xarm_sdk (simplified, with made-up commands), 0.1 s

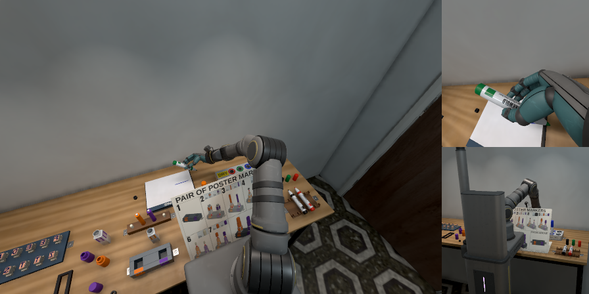R 563 87 132, -19 93 -32, 94 9 -32, 15, tips 13 24 104, 20 52 105, 6 51 105. Base. Camera 16 128 763, 67 -27 -69, -38 -93 0
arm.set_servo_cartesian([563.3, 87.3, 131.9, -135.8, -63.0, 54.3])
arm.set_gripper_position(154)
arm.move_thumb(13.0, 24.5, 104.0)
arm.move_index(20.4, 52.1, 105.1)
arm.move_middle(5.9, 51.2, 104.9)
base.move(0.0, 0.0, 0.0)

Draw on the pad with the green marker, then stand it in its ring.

arm.set_servo_cartesian([602.3, 120.7, 98.7, -123.9, -60.3, 35.6])
arm.set_gripper_position(1)
arm.move_thumb(13.8, 34.3, 101.6)
arm.move_index(19.4, 46.5, 103.3)
arm.move_middle(5.5, 46.5, 103.1)
base.move(0.0, -0.1, 0.0)
